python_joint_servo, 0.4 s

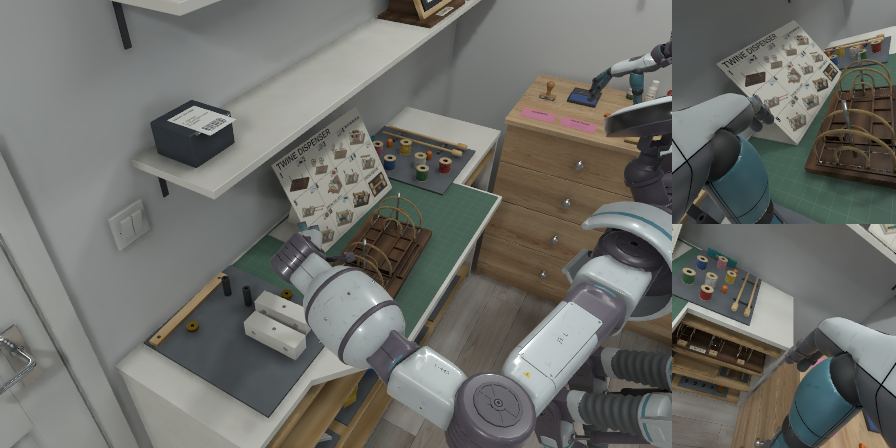R joints -6 72 87 132 93 -98 25, 433 -508 290, 0 0 -100, 100 0 0, 119, tips 21 -14 152, 30 130 154, 6 130 155. L joints 129 95 -88 100 126 -59 -34, 626 553 151, 5 -27 -96, -83 53 -19, 119, tips 22 37 136, 30 -153 136, 6 -154 137. Torso joints 289. Base. Camera -72 1154 1034, 57 -53 -63, -69 -72 -1
right.servo_j([-0.100, 1.265, 1.516, 2.300, 1.620, -1.710, 0.430])
right.gripper.move(0.119)
right.move_thumb(0.021, -0.014, 0.152)
right.move_index(0.030, 0.130, 0.154)
right.move_middle(0.006, 0.130, 0.155)
left.servo_j([2.244, 1.663, -1.529, 1.742, 2.192, -1.025, -0.585])
left.gripper.move(0.119)
left.move_thumb(0.022, 0.037, 0.136)
left.move_index(0.030, -0.153, 0.136)
left.move_middle(0.006, -0.154, 0.137)
torso.move(0.289)
base.move(0.000, 0.000, 0.000)

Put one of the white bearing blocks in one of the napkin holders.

right.servo_j([-0.100, 1.265, 1.516, 2.300, 1.620, -1.711, 0.431])
left.servo_j([2.182, 1.712, -1.515, 1.713, 2.085, -0.932, -0.352])
left.move_thumb(0.021, 0.035, 0.137)
left.move_index(0.030, -0.152, 0.137)
